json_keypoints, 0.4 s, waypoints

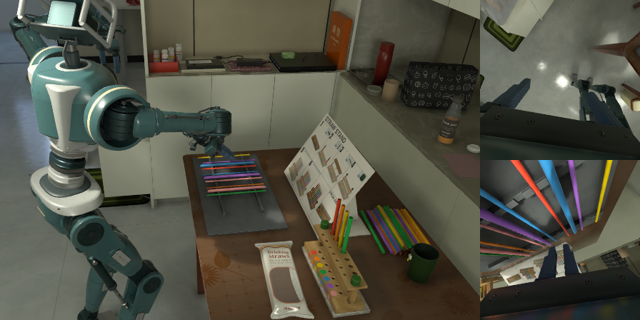R 559 -118 846, 65 -40 -65, 64 75 18, 14. L 353 441 1096, 0 0 -100, 0 -100 0, 110. Base. Camera -463 -1267 1766, 58 63 -52, 75 -66 4
{"right": {"points": [481.0, -70.4, 923.8, 547.7, -131.1, 842.9, 569.5, -105.7, 849.0]}, "left": {"points": [353.0, 440.5, 1215.7, 353.0, 375.7, 1095.6, 352.9, 505.7, 1095.7]}, "base": [0.0, 0.0, 0.000]}

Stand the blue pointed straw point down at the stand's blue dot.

{"right": {"points": [490.4, -30.0, 899.7, 560.5, -90.2, 821.3, 577.8, -61.0, 821.7]}, "left": {"points": [352.9, 440.5, 1215.9, 352.9, 375.5, 1095.9, 352.9, 505.5, 1095.9]}, "base": [-0.1, -0.1, 0.000]}
